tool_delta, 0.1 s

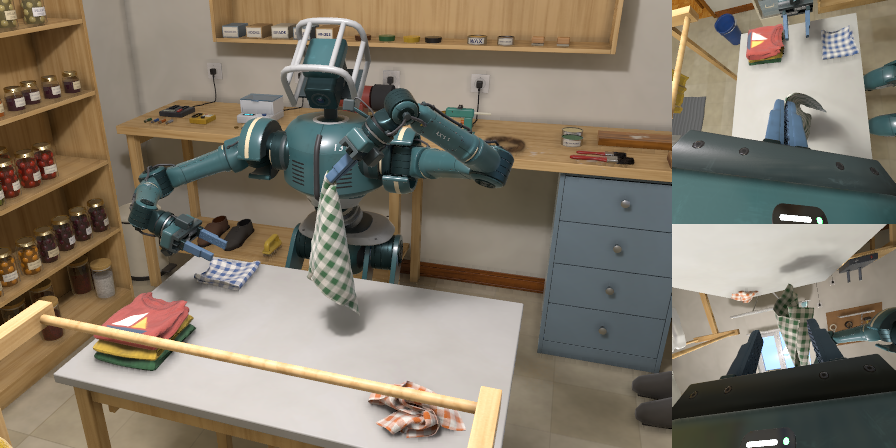R -312 688 1386, 89 34 -31, 33 2 94, 59. L -15 468 1290, -68 73 6, 45 36 82, 3. Base. Camera 1661, -1 41 91, 100 2 0

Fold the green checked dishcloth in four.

R500500500 L500500500500500500502 B500500500
